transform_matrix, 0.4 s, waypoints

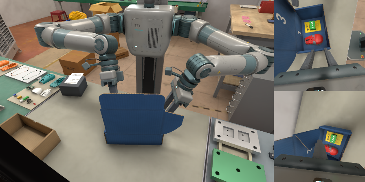R 690 -21 153, 43 22 -88, -88 -13 -46, 0. L 599 157 89, 7 -39 -92, -98 -18 0, 44. Base. Camera 1077 146 595, -76 -17 -63, -21 98 -1
right matrix: 0.218 -0.877 0.427 0.690 -0.966 -0.132 0.222 -0.021 -0.139 -0.461 -0.876 0.153; gripper: 0.000
left matrix: 0.163 -0.984 0.072 0.599 -0.905 -0.179 -0.386 0.157 0.392 -0.003 -0.920 0.089; gripper: 0.044
base: 0.000 0.000 0.000

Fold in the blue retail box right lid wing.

right matrix: 0.203 -0.970 0.131 0.653 -0.938 -0.155 0.310 -0.065 -0.281 -0.186 -0.942 0.141
left matrix: 0.166 -0.984 0.064 0.599 -0.913 -0.178 -0.367 0.158 0.372 0.003 -0.928 0.078
